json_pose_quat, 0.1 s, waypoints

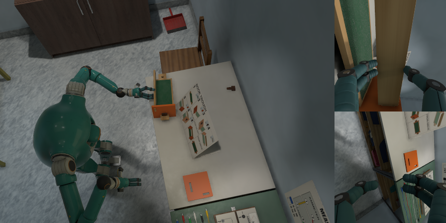R 433 -300 228, 53 15 -83, 84 0 54, 47, tips 0 -32 130, 12 32 130, -12 31 130. L 502 352 108, 100 -2 0, 0 8 100, 54, tips 0 37 145, 12 -34 146, -12 -34 146. Base. Camera 712 -607 1827, -6 43 -90, 100 2 -6
{"right": {"position": [0.433, -0.300, 0.228], "rotation": [0.146, 0.662, 0.692, 0.250], "gripper": 0.047, "thumb": [0.000, -0.032, 0.130], "index": [0.012, 0.032, 0.130], "middle": [-0.012, 0.031, 0.130]}, "left": {"position": [0.502, 0.352, 0.108], "rotation": [0.526, 0.483, 0.515, 0.474], "gripper": 0.054, "thumb": [0.000, 0.037, 0.145], "index": [0.012, -0.034, 0.146], "middle": [-0.012, -0.034, 0.146]}, "base": [0.000, 0.000, 0.000]}

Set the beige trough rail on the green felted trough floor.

{"right": {"position": [0.433, -0.301, 0.228], "thumb": [0.000, -0.033, 0.130], "middle": [-0.012, 0.031, 0.131]}, "left": {"position": [0.502, 0.350, 0.106], "rotation": [0.530, 0.479, 0.519, 0.470], "gripper": 0.039, "thumb": [0.000, 0.010, 0.138], "index": [0.012, -0.011, 0.141], "middle": [-0.012, -0.013, 0.141]}, "base": [0.000, 0.000, 0.001]}
